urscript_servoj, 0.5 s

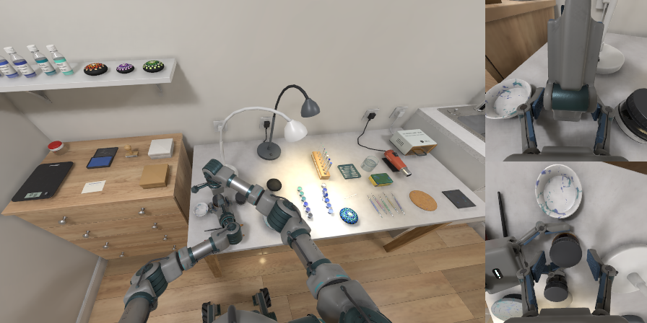R joints 72 1 -62 57 -125 98 127, 596 6 57, 0 0 -100, 98 17 0, 72. L joints 49 10 -78 88 -23 -85 -91, 593 7 19, 91 19 -38, 21 -98 0, 72. Torso joints 296. Camera 118 -16 848, 65 -13 -75, -20 -98 0
servoj([1.2497, 0.0137, -1.0788, 0.9900, -2.1818, 1.7128, 2.2244]) # right
rq_move(64) # right
servoj([0.8495, 0.1707, -1.3685, 1.5281, -0.4061, -1.4901, -1.5913]) # left
rq_move(65) # left
set_torso([0.296])

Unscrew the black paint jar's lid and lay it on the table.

servoj([1.2621, 0.0791, -1.0183, 1.1189, -2.1781, 1.8081, 2.4912]) # right
servoj([0.8173, 0.2256, -1.4163, 1.7831, -0.4115, -1.5822, -1.6695]) # left
